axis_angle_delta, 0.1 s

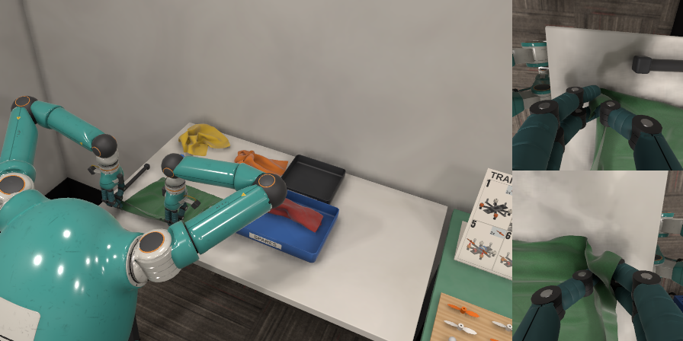R 367 -113 36, 1 1 -100, -100 1 -1, 0, tips 0 -3 146, 12 0 146, -12 4 147. L 357 112 34, 3 -2 -100, 100 0 3, 0, tips 0 0 145, 12 -5 147, -12 -2 147. Base. Camera -546 -745 1163, 71 29 -64, 42 -91 5

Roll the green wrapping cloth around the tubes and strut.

right position: -1.1 0.0 -0.8; rotation: -0.67 0.74 -0.02 0.9; gripper: 0.0; thumb: 0.0 2.6 -1.7; index: 0.0 -2.0 -1.1; middle: 0.0 -2.2 -1.2
left position: -1.1 0.0 -0.8; rotation: 0.74 0.67 0.03 1.0; thumb: 0.0 -2.4 -1.6; index: 0.0 2.1 -1.1; middle: 0.0 2.1 -1.2
base: 0.0 0.0 0.0
